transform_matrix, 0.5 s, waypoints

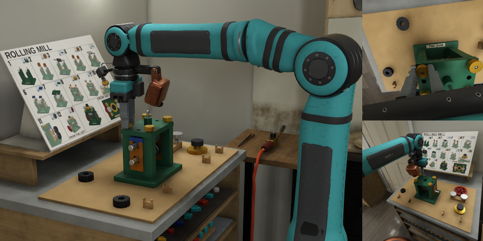R 570 -135 174, 0 0 -100, 1 -100 0, 24. Camera -54 1172 576, 33 -91 -27, -94 -34 0
matrix: 1.000 0.015 -0.003 0.570 0.015 -1.000 -0.004 -0.135 -0.003 0.004 -1.000 0.174; gripper: 0.024

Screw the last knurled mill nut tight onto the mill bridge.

matrix: 1.000 -0.019 0.004 0.571 -0.019 -1.000 -0.001 -0.135 0.004 0.001 -1.000 0.175; gripper: 0.039
